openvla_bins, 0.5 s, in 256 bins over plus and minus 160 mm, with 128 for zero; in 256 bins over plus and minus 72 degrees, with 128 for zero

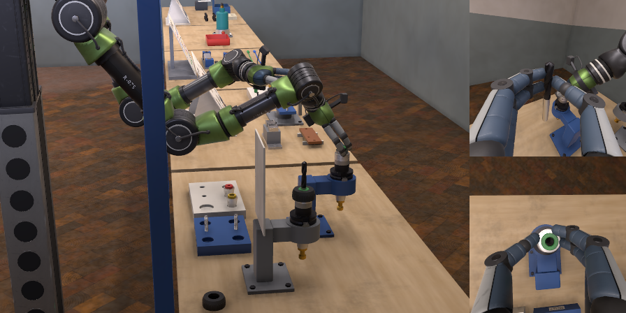R 291 -25 1890, 55 80 24, 13 20 -97, 21, tips 0 -20 145, 12 14 144, -12 23 146. L 181 -211 1971, 91 19 -38, -42 31 -85, 5, tips 0 12 144, 12 -10 145, -12 -10 146. Base. Camera 1640, -1 -94 -33

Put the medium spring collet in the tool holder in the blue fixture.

128 130 130 128 128 128 53 128 119 130 128 131 128 128 140 131 128 128 128 128 128 128 0 128 128 128 128 128 128 128 128 128 128 128 128
